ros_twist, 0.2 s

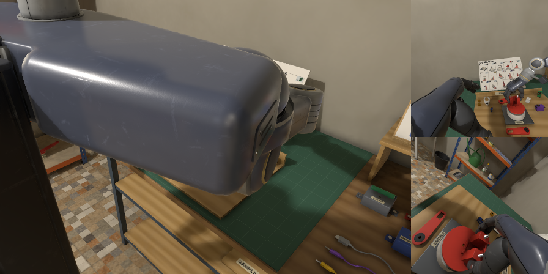R 580 98 109, -1 1 -100, 29 96 1, 52, tips 14 12 124, 24 79 125, 7 79 125, -10 43 56, -22 42 51. L 381 331 329, 29 -54 -79, -95 -3 -32, 96, tips 15 12 123, 24 -105 124, 7 -106 126, -10 -40 66, -21 -39 60. Base. Camera -221 -310 657, 76 35 -55, 43 -90 3

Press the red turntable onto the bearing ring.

right_twist: {linear: {x: 0.001, y: -0.001, z: -0.026}, angular: {x: 0.00, y: 0.00, z: 0.00}}
right_gripper: {position: 0.038}
right_thumb: {thumb_x: 0.000, thumb_y: 0.000, thumb_z: 0.000}
right_index: {index_x: 0.000, index_y: 0.000, index_z: 0.000}
right_middle: {middle_x: 0.000, middle_y: 0.000, middle_z: 0.000}
right_ring: {ring_x: 0.000, ring_y: 0.000, ring_z: 0.000}
right_little: {little_x: 0.000, little_y: 0.000, little_z: 0.000}
left_twist: {linear: {x: -0.002, y: 0.000, z: 0.001}, angular: {x: 0.00, y: 0.00, z: 0.00}}
left_gripper: {position: 0.096}
left_thumb: {thumb_x: 0.000, thumb_y: 0.000, thumb_z: 0.000}
left_index: {index_x: 0.000, index_y: 0.000, index_z: 0.000}
left_middle: {middle_x: 0.000, middle_y: 0.000, middle_z: 0.000}
left_ring: {ring_x: 0.000, ring_y: 0.000, ring_z: 0.000}
left_little: {little_x: 0.000, little_y: 0.000, little_z: 0.000}
cmd_vel: {linear: {x: 0.000, y: 0.000}, angular: {z: 0.00}}
